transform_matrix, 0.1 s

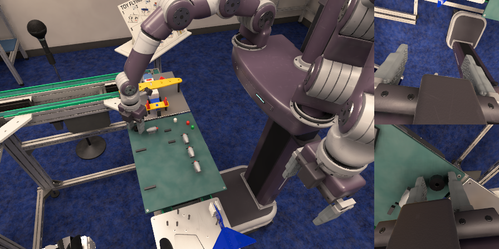R 535 -125 955, -1 0 -100, 70 -71 0, 39. L 252 399 1234, 0 0 -100, 0 -100 0, 94. Base. Camera 563 522 1685, -23 -62 -75, -95 32 3
right matrix: 0.714 0.700 -0.007 0.535 0.700 -0.714 -0.003 -0.125 -0.007 -0.003 -1.000 0.955; gripper: 0.039
left matrix: 1.000 0.000 -0.002 0.252 0.000 -1.000 -0.001 0.399 -0.002 0.001 -1.000 1.234; gripper: 0.094
base: 0.000 0.000 0.000

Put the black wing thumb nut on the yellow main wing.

right matrix: 0.714 0.700 -0.007 0.536 0.700 -0.714 -0.003 -0.125 -0.007 -0.003 -1.000 0.955; gripper: 0.020
left matrix: 1.000 0.000 -0.001 0.252 0.000 -1.000 -0.001 0.399 -0.001 0.001 -1.000 1.234
